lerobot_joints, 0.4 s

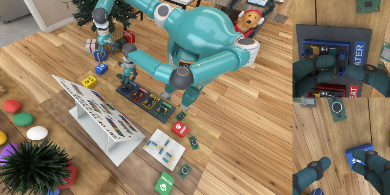R joints 76 104 -56 120 103 -83 39, 389 -381 132, 0 1 -100, 100 -1 0, 32, tips 0 -25 145, 12 24 147, -12 25 147. L joints 106 7 -76 77 -99 87 -79, 401 -174 41, 7 0 -100, -99 -14 -7, 15, tips 0 16 130, 12 -17 135, -12 -17 135. Torso joints 437. Base. Camera 757 290 711, -43 -39 -82, -70 71 4
{"right_j1.pos": 76.2, "right_j2.pos": 103.6, "right_j3.pos": -55.7, "right_j4.pos": 120.1, "right_j5.pos": 102.7, "right_j6.pos": -82.8, "right_j7.pos": 38.5, "right_grip.pos": 25, "right_thumb_x.pos": 0.0, "right_thumb_y.pos": -24.9, "right_thumb_z.pos": 145.1, "right_index_x.pos": 11.5, "right_index_y.pos": 24.1, "right_index_z.pos": 146.8, "right_middle_x.pos": -11.5, "right_middle_y.pos": 24.6, "right_middle_z.pos": 146.7, "left_j1.pos": 106.4, "left_j2.pos": 6.9, "left_j3.pos": -76.2, "left_j4.pos": 77.3, "left_j5.pos": -99.3, "left_j6.pos": 87.0, "left_j7.pos": -79.2, "left_grip.pos": 12, "left_thumb_x.pos": 0.0, "left_thumb_y.pos": 15.7, "left_thumb_z.pos": 129.6, "left_index_x.pos": 11.5, "left_index_y.pos": -16.7, "left_index_z.pos": 134.8, "left_middle_x.pos": -11.5, "left_middle_y.pos": -16.6, "left_middle_z.pos": 134.6, "t1.pos": 436.8, "forward.pos": 0.0, "left.pos": 0.0, "turn_left.pos": 0.0}

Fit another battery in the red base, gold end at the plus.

{"right_j1.pos": 76.2, "right_j2.pos": 103.5, "right_j3.pos": -55.8, "right_j4.pos": 120.1, "right_j5.pos": 102.6, "right_j6.pos": -82.8, "right_j7.pos": 38.6, "right_grip.pos": 26, "right_thumb_x.pos": 0.0, "right_thumb_y.pos": -25.2, "right_thumb_z.pos": 145.2, "right_index_x.pos": 11.5, "right_index_y.pos": 24.2, "right_index_z.pos": 146.9, "right_middle_x.pos": -11.5, "right_middle_y.pos": 24.4, "right_middle_z.pos": 146.7, "left_j1.pos": 109.0, "left_j2.pos": 11.4, "left_j3.pos": -73.2, "left_j4.pos": 80.7, "left_j5.pos": -96.0, "left_j6.pos": 90.2, "left_j7.pos": -80.0, "left_grip.pos": 11, "left_thumb_x.pos": 0.0, "left_thumb_y.pos": 15.7, "left_thumb_z.pos": 129.6, "left_index_x.pos": 11.5, "left_index_y.pos": -14.5, "left_index_z.pos": 131.1, "left_middle_x.pos": -11.5, "left_middle_y.pos": -14.7, "left_middle_z.pos": 131.0, "t1.pos": 437.2, "forward.pos": 0.2, "left.pos": -0.1, "turn_left.pos": 0.0}
